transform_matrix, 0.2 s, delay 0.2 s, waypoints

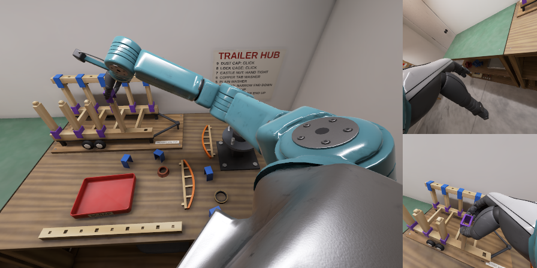R 650 -317 255, 46 33 -82, 60 -80 1, 26, tips 15 25 124, 21 66 125, 4 67 125. L 472 378 241, 0 0 -100, -100 0 0, 96, tips 15 12 123, 21 -106 124, 4 -106 125. Base. Head -54 44. Camera 98 -67 563, 42 -59 -69, -81 -58 0
right matrix: 0.656 0.599 0.459 0.650 0.500 -0.800 0.332 -0.317 0.566 0.012 -0.824 0.255; gripper: 0.026; thumb: 0.015 0.025 0.124; index: 0.021 0.066 0.125; middle: 0.004 0.067 0.125
left matrix: 0.001 -1.000 -0.001 0.472 -1.000 -0.001 0.001 0.378 -0.001 0.001 -1.000 0.241; gripper: 0.096; thumb: 0.015 0.012 0.123; index: 0.021 -0.106 0.124; middle: 0.004 -0.106 0.125
base: 0.000 0.000 0.000
head: -0.949 0.760

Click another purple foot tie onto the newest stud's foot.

right matrix: 0.655 0.600 0.459 0.650 0.500 -0.800 0.332 -0.317 0.566 0.012 -0.824 0.249; gripper: 0.011; thumb: 0.017 0.044 0.118; index: 0.021 0.053 0.121; middle: 0.004 0.061 0.123
left matrix: 0.001 -1.000 -0.001 0.471 -1.000 -0.001 0.001 0.377 -0.001 0.001 -1.000 0.242
base: 0.001 0.000 0.000
